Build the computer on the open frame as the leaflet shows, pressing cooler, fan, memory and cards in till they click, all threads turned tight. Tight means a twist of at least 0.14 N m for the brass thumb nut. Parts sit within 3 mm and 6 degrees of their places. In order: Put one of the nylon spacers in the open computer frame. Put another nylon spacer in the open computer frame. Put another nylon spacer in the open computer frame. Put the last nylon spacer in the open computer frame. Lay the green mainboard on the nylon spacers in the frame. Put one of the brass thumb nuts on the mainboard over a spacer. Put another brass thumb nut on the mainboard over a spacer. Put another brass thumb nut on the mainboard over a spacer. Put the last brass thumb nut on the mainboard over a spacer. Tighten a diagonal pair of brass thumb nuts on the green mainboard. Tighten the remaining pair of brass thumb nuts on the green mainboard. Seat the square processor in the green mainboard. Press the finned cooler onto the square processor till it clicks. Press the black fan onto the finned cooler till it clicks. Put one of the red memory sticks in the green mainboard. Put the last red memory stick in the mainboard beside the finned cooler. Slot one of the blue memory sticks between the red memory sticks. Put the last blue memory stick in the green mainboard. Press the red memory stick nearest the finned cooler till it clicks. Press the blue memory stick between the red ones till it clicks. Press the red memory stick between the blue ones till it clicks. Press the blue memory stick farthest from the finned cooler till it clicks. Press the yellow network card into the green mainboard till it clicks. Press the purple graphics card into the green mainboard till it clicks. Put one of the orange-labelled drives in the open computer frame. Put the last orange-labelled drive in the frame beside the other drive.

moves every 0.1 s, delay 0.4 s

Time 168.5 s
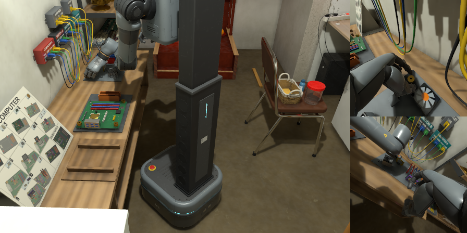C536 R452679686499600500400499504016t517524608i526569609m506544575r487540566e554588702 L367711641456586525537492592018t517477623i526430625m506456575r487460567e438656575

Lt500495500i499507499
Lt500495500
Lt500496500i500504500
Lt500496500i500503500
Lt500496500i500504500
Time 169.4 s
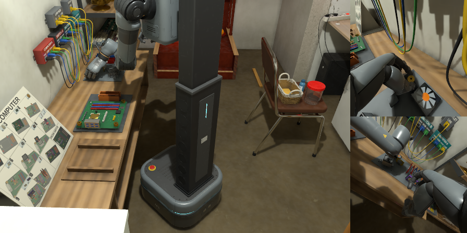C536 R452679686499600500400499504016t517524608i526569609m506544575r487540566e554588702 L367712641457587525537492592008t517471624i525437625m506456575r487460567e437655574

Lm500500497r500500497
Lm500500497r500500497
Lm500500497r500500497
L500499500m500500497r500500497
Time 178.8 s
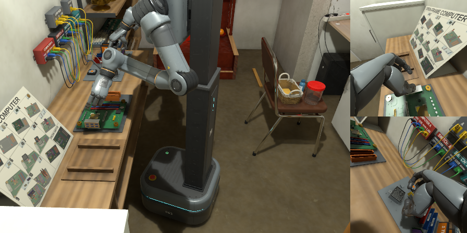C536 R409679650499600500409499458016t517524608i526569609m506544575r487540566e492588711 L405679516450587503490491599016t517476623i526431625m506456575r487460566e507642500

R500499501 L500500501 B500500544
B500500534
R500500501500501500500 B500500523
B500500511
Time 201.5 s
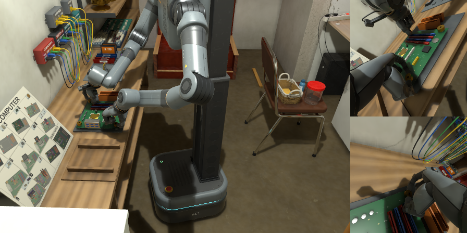C536 R387710569499600500440500580007t517529607i525562609m506544569r487541561e446650627 L426710518498600498589501454008t517471607i525438609m506455565r487458558e514625460

R498500501500461500500t500496500i500503500 L501500500500461500500t500503501i500497500
R499500502500451499500t500497500m500500502r500500501e488484550 L501499500499450500500t500503500e531545552
R499501502500447499500 L502499500499446500500t500501500i500498500m500501504r500501504
R498500500499445499500i500501500m500500503r500499502e485471547 L502499500499445500500m500501507r500502506e510540564
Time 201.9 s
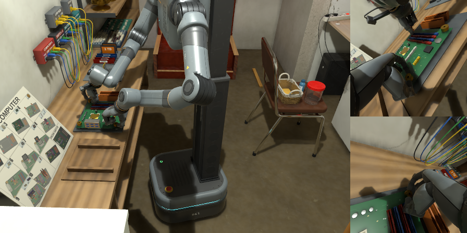C536 R387710569499600500432499574009t517528607i525564608m506544568r487541561e445649630 L426710518499600498592501462009t517472607i525437609m506455565r487458557e517628462

R498500499499446499500m500500503r500499503 L501500500499446500500i500499500m500501507r500501507
R498500499499446500500t500504501i499496501m500500504r500499504e481464532 L500500501499446500500t500495500i500504500m500500507r500501506e486528564
R499501499499446499500 L501500502499446500500r500500504
R499499499499451499500t500504500m500500502 L501500503499451500500
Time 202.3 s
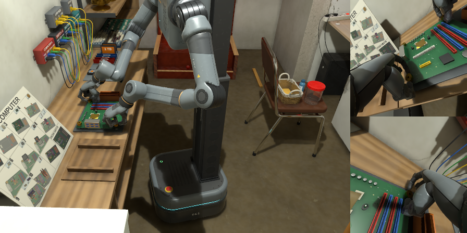C536 R386710569499600500401499516014t517525607i526566608m506544570r487541562e441643649 L427710518500600499596501527014t517475607i526434609m506456565r487458558e528645481

R498499499499460500500t501501499i500498499e472461500 L501500502499460500500t501496499i500504498m500500499
R498499499499477500500t501507497i499493496m500500498r500500498 L500499501499477499500t502488495i499511494m500500497r500500497
R498499499500500499500t502513494i499487492m500500497r500500497 L499500500499500499500t503483492i499516490
R501499500500522499500t501514494i499487493m500500497 L499500498500522500500t502488495i499511494m500500497r500500497e511498475
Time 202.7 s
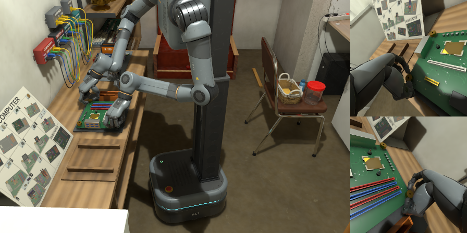C536 R386710568500600500420500440010t517527608i525564609m506544574r487540566e432628662 L428710518500600499548501588010t517472607i526436609m506457574r487460566e525657508

R501499500500540500500i499488495m500500497r500500497 L499499498500540500500t503489496i499511495m500500497r500500497
R501499501500551501500t502511496i499490495m500500497r500500497 L499500497500551500500m500500497r500500497e524485441
R501499501500555501500t503508497i500492496m500500497r500500497e525540479 L498500498500555500500m500500497r500500497
R501500501500555500500t503505498i500494497m500500497r500500497 L498500498500555500500t502490496i499509495m500500497r500500497
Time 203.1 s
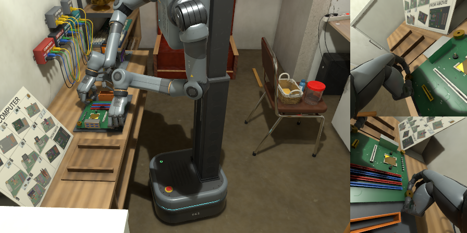C536 R385711568500600500444500417007t517529607i525561608m506544573r487540565e426619662 L428710519501600498516502599006t516470607i525438608m506456572r487460564e519659519

R501499501500555500500t502503499i499496498m500500497r500500497 L498500499500555500500t502492497i499507497m500500497e503465435
R501499501501555501500t502502499i500497499m500500497 L498500500501555500500t502494498i500505498m500500497r500499498
R501499500501554501500t501501499i500498499r500501499e512522447 L498501501501555500500t502496498i500504498m500500497r500499498
R502499500501550500500i500499499 L498500502501550500500t501498499i500502499m500500499r500500499
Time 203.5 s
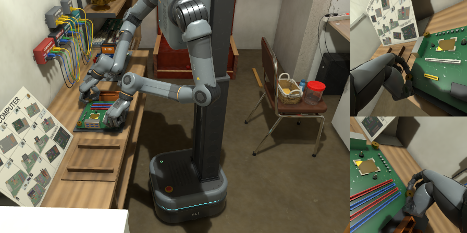C536 R386710569500600499405499470006t516530607i525561609m506544569r487540561e437636659 L428710518500600497574502567006t517470607i525438609m506456569r487460561e528653497

R502499500501540500500t500501500i500501500m500500502r500500501 L499500502501540499500t499500500i500501500m500500502r500501501
R502500500501522500500t500499500m500500502 L500500501501523500500t499501500i500499500
R501500500500501500500i500501500 L500499500500501500500t499501500i500498500
R500500501500479500500t500498500i500502500e494495522 L501499500500479500500t499502500i500497500
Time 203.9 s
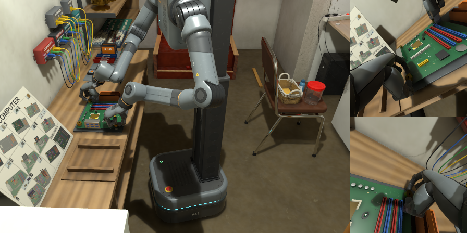C536 R386710569499600499412500548007t517529608i525561609m506544566r487540558e444648640 L427710518499600497600501493007t517470607i525438609m506456565r487459558e525637471

R499500501500460500500t500497500i500503500 L502499500500460500500t500503501i500497500e531537538
R498500501500449500500t500495500i500504500 L502499500500449500500t500504501i500497500
R498500500500446500500t500497500m500500502r500500502 L502499500499446501500t500502500m500500503r500500503
R498500499499446499500t501499500i500502500m500500505r500500505e484472547 L502500500499446501500t500500499i500498500m500500505r500500505e510539564
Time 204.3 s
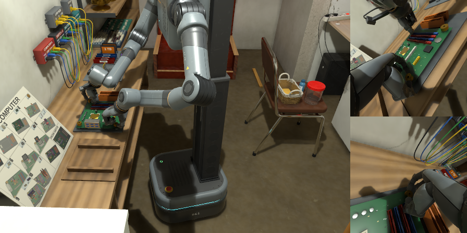C536 R387710569500600500433500574008t516528607i525563609m506544567r487540559e446650630 L426710518499600498592500461008t517472607i525437609m506456567r487460559e517628462

R498500499499445499500m500500505r500500505 L501500500499445500500m500500506r500500506
R498500499499446499500t501505500i500496500m500500505r500500505e480463533 L501500501499446500500t501495500i500504500m500500505r500500505
R499499498499445499500 L501500502499446500500e477521561
R499498498499451500500m500500502 L501500503499451500500t501498499i500502499e470513542
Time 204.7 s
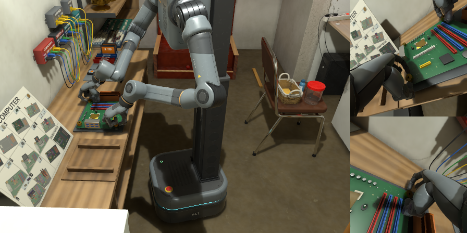C536 R386710569499600500401499516014t516524607i526567609m506544568r487540560e442644648 L427710518500600498596501527014t516475608i526434609m506456568r487460559e529645482

R498499498499461500500t500500499i500498499 L500500502499461500500t501490497i499508496m500500498r500500499
R498499498499478499500t501507497i500492496m500500498r500500498 L500500500500478499500t503482492i499515491m500500497r500500497e483504517
R499499499499499499500t502515493i499485491m500500497r500500497 L500499500500499499500t504477489i499519488m500500497
R500499500500521500500t502518492i499484491m500500497 L499500498500522500500t504479489i498518489m500500497r500500497
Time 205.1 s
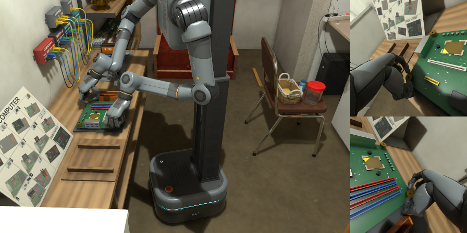C536 R386711568500600501420500440010t517527608i526564609m506544574r487540566e433629662 L428710518500600499547501588009t517472608i526436609m506457574r487460566e525657509

R501499500500540500500t502515494i499487493m500500497r500500497e528537499 L499500497500541500500t504480490m500500497r500500497e524491462
R501499501500551500500i499487494m500500497r500500497 L499500497499551500500t505482491i499516491m500500497
R501499501500555501500t503511496i499489495m500500497e525539478 L498500497499554500500t504485493i499514493m500500497r500500497
R501499501501554501500t502507497i499492496m500500497r500500497 L498500498500555500500t503488494i499512494m500500497e511471435
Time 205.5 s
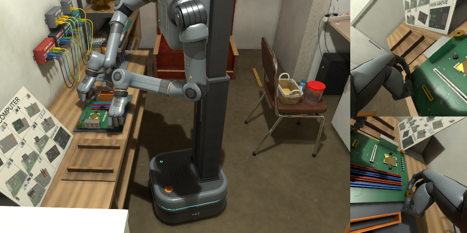C536 R385711568500600499444500417007t517529607i525561608m506544573r487540565e426620663 L428710519501600499515501599006t516469607i525437608m506456572r487460564e518659516

R501500501500555500500t502504498i499494497m500500497 L497501499500556500500t502490495i499510495m500500497r500499497
R501500501500555500500t502503499i500496498m500500497r500501497 L497501500500556500500t502492496i500507496m500500497e490459436
R501499501501554500500t502502499i500497499m500500497 L498501501500555500500t502493497i500505497m500499498
R502499500501549500500t501501499i500498499r500501499 L498501501501550499500t502494498i500504498r500499499
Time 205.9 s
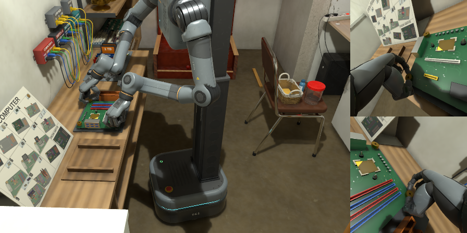C536 R386710569500600499404500470005t516531607i525561609m506544569r487540561e438636659 L428710518500600497574502568006t517469607i525437608m506456568r487460560e527653497

R502499500501540500500t501501499i500499499m500500501r500501501e505507458 L499500501501540499500m500499499
R501500500501526500500m500500503r500500502 L500500501500526500500t501493498i499505498r500499499
R501499500500512501500t501500500m500500504r500500503 L500500501500513500500i500506498r500499499
R501499500i500499500m500500504r500499503 Lt501492498
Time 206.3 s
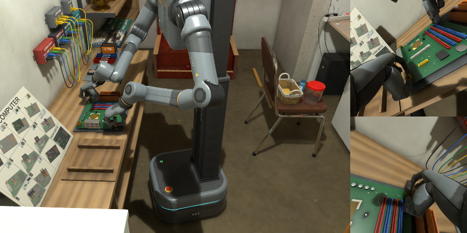C536 R386710569500600499412500548007t517529608i525561609m506544565r487541558e445648640 L427710518499600497600501493007t517470607i525438608m506456564r487459558e524637470

Rm500500503r500499503 L501500500
R500500499m500500503r500499503
R500500499500499500500i500499500m500500501r500500501 L501501500500499500500t501497499i500503499
R500500499500498500500i500500499m500500498r500501498 L501501501500498500500t500501500i500501500
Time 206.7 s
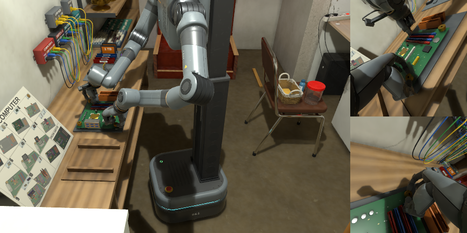C536 R387710569499600500439500580007t517529607i525562608m506544567r487541560e447650627 L426710518498600498589500454007t517470607i525438608m506455563r486458556e514625460

R500500500500494500500t500499500i500501500 L500501501501494500500i500499500
R500500500501489500500t500498500i500502500 L500501501500489500500t500502500i500498500
R499500501501477500500t500497500i500502500 L501500501500478500500t500503500i500497500
R498500501500461499500t500496501i500503500 L501499500500461500500t500503500i500497500e530537536
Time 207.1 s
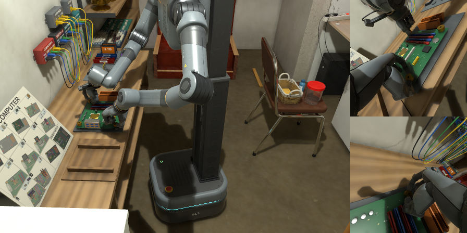C536 R387710569499600500439500579008t518529608i525562609m506544571r487540563e447650627 L426710518498600498589500454007t517470607i525438608m506455563r486457556e514625459

R498501501500450499500t500496501e488484552 L501499499499450500500t500503500
R499501501500446499500t500496501 L501499500499446500500t500501500i500498500m500501505r500502504
R498500501499447499500t500499500i500502500m500500502r500499502e485472548 L501499500499445501500m500502507r500503506e511540565
R498500499499446499500t499501500m500500504r500499504 L502500500499445500500m500502508r500503507
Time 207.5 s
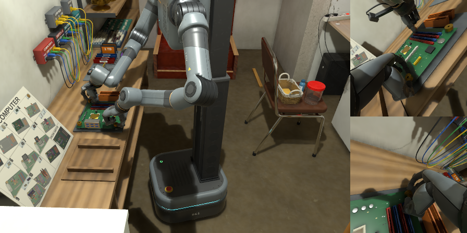C536 R386710569499600500425499566010t518527607i526564609m506544569r487541561e446650633 L426710518499600499596501471010t517472607i526436608m506455563r486457556e520631464

R498500498499446499500t500506500i500496500m500500506r500499506e479463533 L501500500499445500500t500495500i499504500m500500507r500500507e487528565
R498500498499446499500 L501500501499446500500t501494498i500506498m500499504r500499504
R498499499499451500500r500500502 L501499502499451500500t500499500i500501500m500499503r500499503
R498498500499460500500t500500499i500498499 L501499502499459499500t501499499i500502499m500500501r500500501
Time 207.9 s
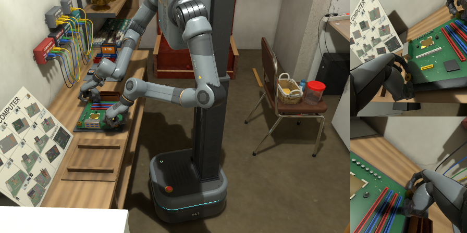C536 R386710569499600501400500496016t518523608i526567609m506544569r487541561e440641653 L427710518500600499589501545013t517475607i526433608m506456568r487459560e529649488

R498498500499478499500t500508496i499492496m500500498r500500498 L500500501499477499500t502489496i499511495m500500498r500500498
R498499500499500499500t502515492i499485491m500500497r500500497 L500500499499500500500t503479491i498520489m500500497r500500497e497501498
R500500499500521500500t502517492i499485491m500500497r500500497e515520502 L500500498500522500500t503479490i498520488m500500497r500500497e512497473
R501499500500540500500t502513495i499489494m500500497r500500497 L500500497500540500500t504480491i498519489m500500497r500500497
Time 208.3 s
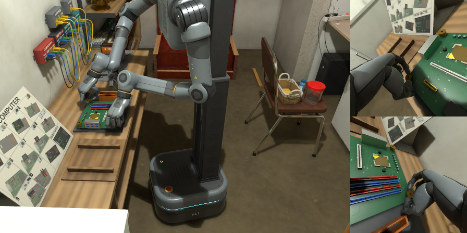C536 R386711568499600500432500427009t518528608i525563609m506544575r487540567e431626663 L428710519500600499532501595008t517471607i525437608m506456574r487460566e522658514

R500499501500551500500i499488494m500500497r500500497e530542489 L500500497499551500500t505483492i499516491m500500497r500500497
R500499502500555501500t504510496i499489495m500500497r500500497 L500501497499555500500t505487494i499512493m500500497r500500497
R501499501501555501500t503507497i499492496m500500497r500500497e521535467 L500501497500555500500t505491496i499509495m500500497r500500497e513471434
R501499501500555500500t503505498i500494497m500500497r500500497 L499501498500555500500t504494498i499506497m500500497
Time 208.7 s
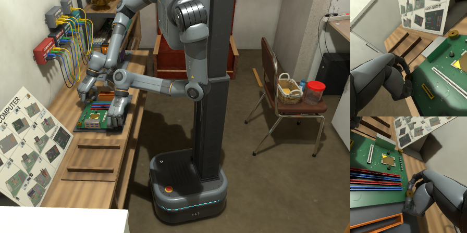C536 R386711568500600500436500423006t516530607i525561608m506544572r487540564e429624663 L428710519500600499527501596005t515470607i525439608m506456572r487460564e521659516

R501499500500553500500t502503499i500496498m500500497 L499501498500554500500t503496499i500504498m500500497r500499497e491459436
R502499500501554501500t502502499i500497499m500500497r500501498 L499501500501555500500t502497499i500502499m500500497
R502499500501549500500t501501499i500499499m500500499r500501500e509513449 L499502500501550500500t501498499i500501499m500500499r500500499
R502500499501539500500t500501500i500499500m500500502r500500501 L499501500501540500500t499500500i500501500m500500502r500501502
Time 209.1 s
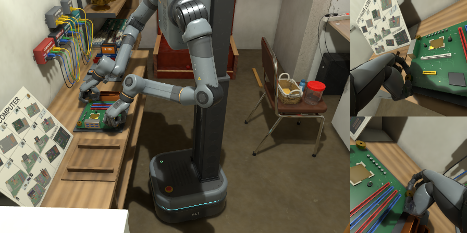C536 R386710569500600499400500491006t517530607i525561609m506544568r487540560e441641655 L427710518500600498586502551006t516470607i525439608m506456568r487460560e529650491

R501500499501522500500t499500500i500501500 L499500500500522500500t499501500i500501500
R500499500500500500500t499499500i500502500 L500500500500500500500t499502500i500499500
R499500500500478500500t500497500i500502500 L500501500500479500500t499503500i500498500
R498500500500459500500t500496501i500503500e490492543 L501500499500461500500t499503500i500497500e532538538
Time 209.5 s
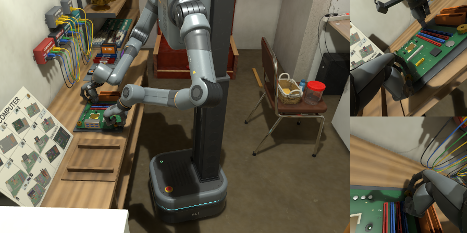C536 R386710569499600499423500563007t517529608i525561609m506544565r487541558e447650634 L426710518499600498597501476007t518470607i525438608m506456565r487459557e521633466

R499500500500449500500t500496500i500503500 L502499499500450500500t499504500i500497500
R499500500500445499500t500498500i500503500m500500502r500500503 L502499499500445501500t500501500i500497500m500500503r500500503e523544561
R498500500500445499500t501500499i500502500m500500505r500499505e484472549 L502499500499444501500t501500501m500500505r500500505
R498500499499445499500m500500506r500500506 L501500500499445500500m500500506r500500505
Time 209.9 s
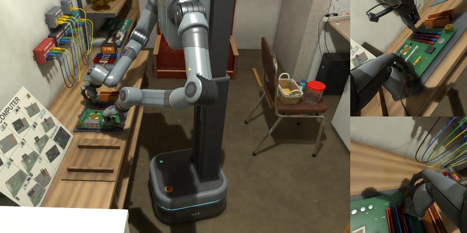C536 R386710569499600500426499567009t516528608i525563609m506544567r487541559e447650632 L426710518499600498596501471009t517473607i525437608m506456567r487460559e520631465

R499500498499445499500t501505500i500496500m500500505r500500505e479463534 L501500501500446500500t501496501i500504501m500500505r500500505e487527565
R499500498499445499500m500500503 L501500502500445500500t501499500i500501500r500500503
R499499499499450499500 L501499503499451499500t501493498i500506498m500499500r500500501e470514544
R498499499499460499500t500501499i500498499 L500499502499461499500t502484493i499514492m500500497r500500497
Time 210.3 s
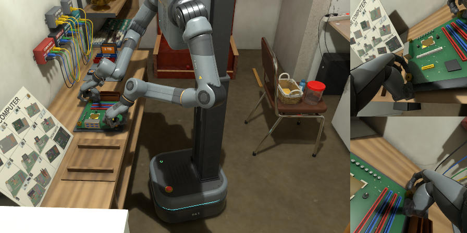C536 R386710569499600501400499496014t516524608i526567609m506544570r487540562e441642653 L427710518499600498589501546014t516475607i526433609m506456570r487460562e530649489

R498499499499478500500t501508496i499492495m500500498r500500498 L500500500499478500500t503476488i498521487e482504516
R499499499499500500500t502516492i499485491m500500497r500500497 L500500500500500500500m500500497r500500497
R501499499499521500500t502518492i499485491m500500497e516520502 L500500498500521500500t504479490i498519489m500500497r500500497
R501498500500539500500t503516493i499485492m500500497r500500497 L499501497500540500500t504482491i499517490m500500497r500500497e523491462
